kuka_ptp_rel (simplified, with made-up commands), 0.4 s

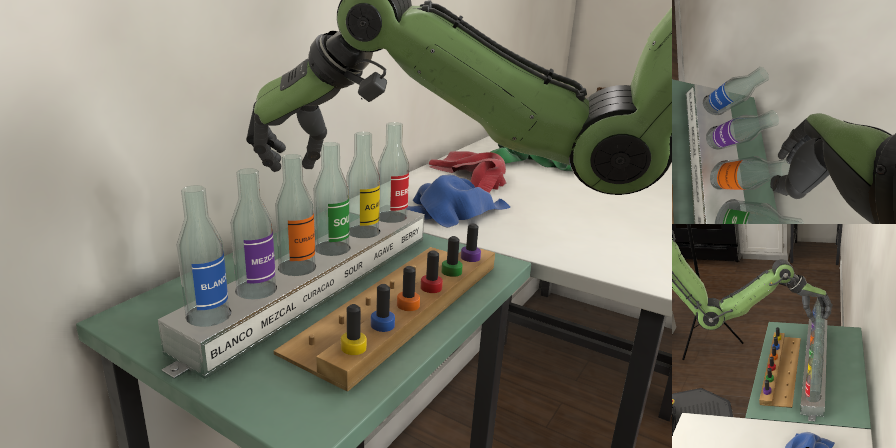R joints 21 12 100 -79 -23, 596 -280 1029, 11 -43 -90, 97 25 0, 27, tips 16 26 124, 21 67 125, 4 70 126, -13 64 122. Torso joints 844. Base. Camera 330 396 1237, 27 -88 -38, -96 -29 -1

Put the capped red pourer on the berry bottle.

PTP_REL {A1 -1.05, A2 2.22, A3 8.21, A4 -9.42, A5 8.63}
GRIP(64.4)
SET_thumb({thumb_x -1.1, thumb_y -16.2, thumb_z 0.1})
SET_index({index_x 0.0, index_y 15.2, index_z 0.0})
SET_middle({middle_x 0.0, middle_y 14.4, middle_z -0.8})
SET_ring({ring_x 0.0, ring_y 17.9, ring_z 0.1})
